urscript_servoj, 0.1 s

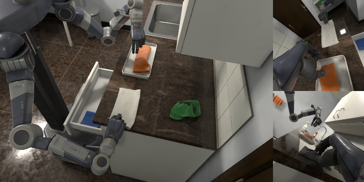R joints 58 60 -83 50 -34 92 75, 494 -228 949, 4 74 -67, 5 67 74, 0, tips 15 41 123, 23 56 125, 6 55 124, -10 43 56, -22 42 51. L joints 28 50 -17 95 65 -115 -40, 477 178 1064, 3 -8 -100, -36 93 -9, 34, tips 15 -22 124, 24 -71 125, 7 -71 125, -10 -40 66, -21 -39 59. Torso joints 604. Base. Camera 658 -655 1761, -11 61 -79, 97 23 3
servoj([1.0163, 1.0409, -1.4510, 0.8662, -0.5863, 1.6028, 1.3176]) # right
rq_move(255) # right
set_thumb([0.015, 0.041, 0.123]) # right
set_index([0.023, 0.056, 0.125]) # right
set_middle([0.006, 0.055, 0.124]) # right
set_ring([-0.010, 0.043, 0.056]) # right
set_little([-0.022, 0.042, 0.051]) # right
servoj([0.4816, 0.8646, -0.2993, 1.6600, 1.1317, -2.0125, -0.6952]) # left
rq_move(166) # left
set_thumb([0.015, -0.022, 0.124]) # left
set_index([0.024, -0.071, 0.125]) # left
set_middle([0.007, -0.071, 0.125]) # left
set_ring([-0.010, -0.040, 0.066]) # left
set_little([-0.021, -0.039, 0.059]) # left
set_torso([0.604])
set_base([0.000, 0.000, 0.0000])

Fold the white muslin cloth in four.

servoj([1.0436, 1.0970, -1.4752, 1.0032, -0.6471, 1.5046, 1.4079]) # right
set_thumb([0.016, 0.053, 0.118]) # right
set_index([0.022, 0.049, 0.123]) # right
set_middle([0.006, 0.049, 0.121]) # right
set_little([-0.021, 0.042, 0.051]) # right
servoj([0.4820, 0.8633, -0.2999, 1.6599, 1.1308, -2.0113, -0.6966]) # left
rq_move(165) # left
set_base([0.000, 0.000, 0.0003])
